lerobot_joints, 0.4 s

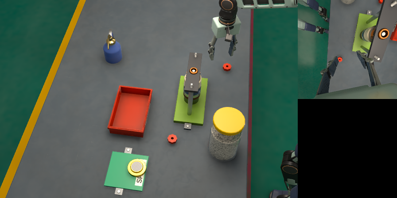R joints 35 29 24 85 -12 69 -131, 535 -165 227, 0 0 -100, 85 53 0, 73. Torso joints 439. Camera 444 967 1416, 21 -56 -80, -95 -30 -4
{"j1.pos": 35.1, "j2.pos": 29.0, "j3.pos": 24.2, "j4.pos": 85.0, "j5.pos": -12.1, "j6.pos": 68.8, "j7.pos": -131.2, "grip.pos": 53, "t1.pos": 438.5}

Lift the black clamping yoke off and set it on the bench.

{"j1.pos": 23.9, "j2.pos": 32.7, "j3.pos": 22.4, "j4.pos": 71.9, "j5.pos": -12.0, "j6.pos": 77.8, "j7.pos": -110.6, "grip.pos": 53, "t1.pos": 438.5}
